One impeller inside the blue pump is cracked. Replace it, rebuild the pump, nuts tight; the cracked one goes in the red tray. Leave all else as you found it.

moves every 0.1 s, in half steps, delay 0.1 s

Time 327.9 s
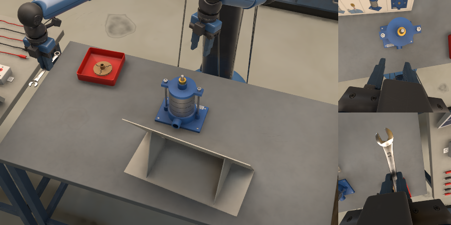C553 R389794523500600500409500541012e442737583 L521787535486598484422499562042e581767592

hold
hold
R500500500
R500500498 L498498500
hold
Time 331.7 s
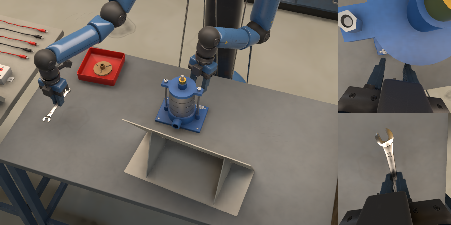C553 R389844523500600500409500541012e442786583 L521836535486598484422499562042e581817592

R502542508
R502552506498504500500
R502546504
R502532502
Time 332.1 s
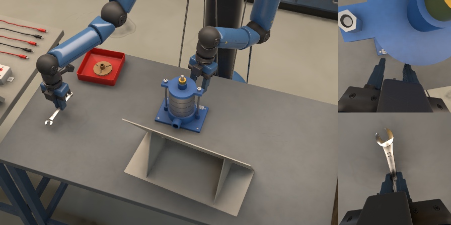C553 R390854525500600500410500544012e443788584 L521836535486598484422499562042e581817592

R500520500
R500514500500500500518
hold
hold
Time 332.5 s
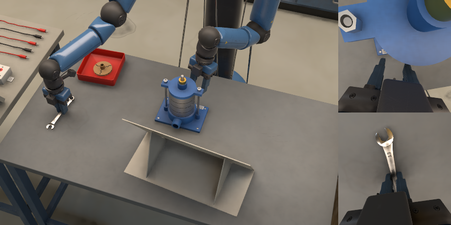C553 R390858525500600500410500544012e442787584 L521836534486598484422499562042e581817592

hold
hold
hold
R500484500
R502466502
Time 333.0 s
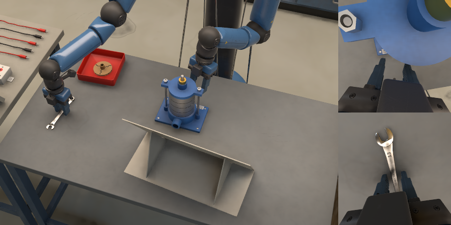C553 R390858525500600500410500544030e442787584 L521836534486598484422499562042e581817592

R504444512
R508426524502500500540
R512418534502500500540
R514422538500500500540
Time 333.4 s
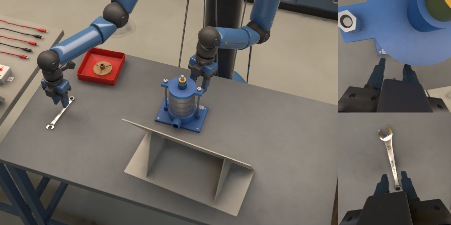C553 R391844528500600500410500544030e445792588 L521836534486598484422499562042e581817592

R510440532500500498540
R506462522502500498540
R502482510502500500540
R500496502500500500536
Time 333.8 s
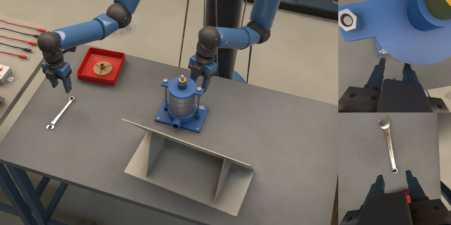C553 R393833534500600500410500544065e446794590 L521836535486598484422499562042e581817592

R500500500
hold
hold
hold
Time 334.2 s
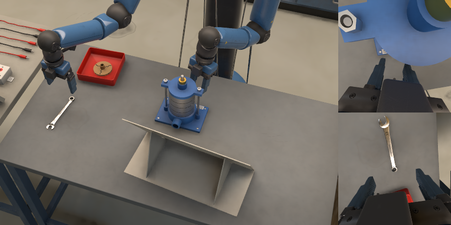C553 R393833534500600500410500544094e446794590 L521836534486598484422499562042e581817592

L516496496498500502500
L536490492496500504540
L558486486492500506540
L574484481490500506540
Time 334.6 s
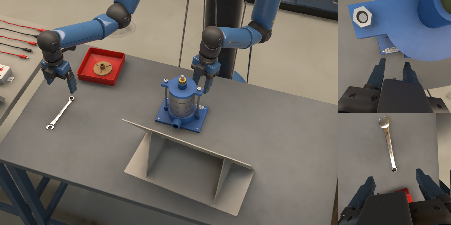C553 R393833534500600500410500544094e446794590 L524835534485597483422499562042e583817593

L582482479488500508540
L584482477488500508540
L582482477490500508540
L578482479490498506500
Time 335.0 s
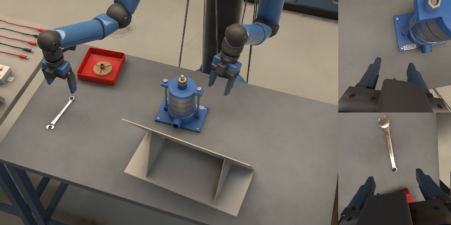C553 R393832534500600500410500544094e446794590 L542832529479594475422499563068e591817602

L562486484490498504500
L544490488494500504500
L522494494
hold
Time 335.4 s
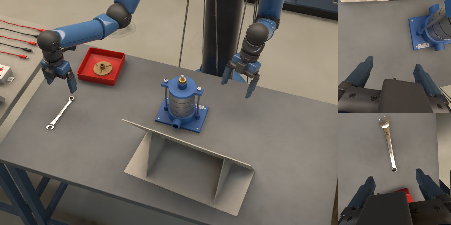C553 R393832534500600500410500544094e446794590 L556828525474591469422499563093e592817608

hold
hold
L500500500
hold
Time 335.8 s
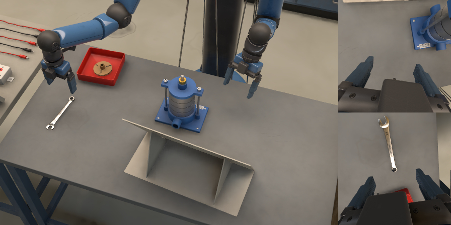C553 R393833534500600500410500544094e446794590 L556828525474591469422499563093e592817608

hold
hold
hold
hold
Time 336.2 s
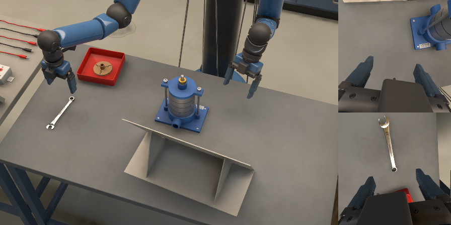C553 R393833534500600500410500544094e446794590 L557828525474591469422499563093e592817608

hold
hold
hold
hold
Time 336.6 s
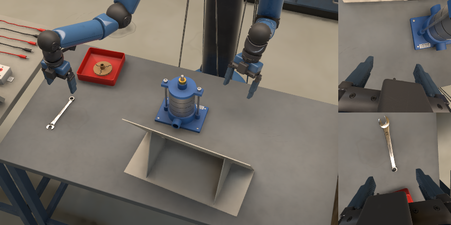C553 R393833534500600500410500544094e446794590 L556828525474591469422499563093e592817608

done
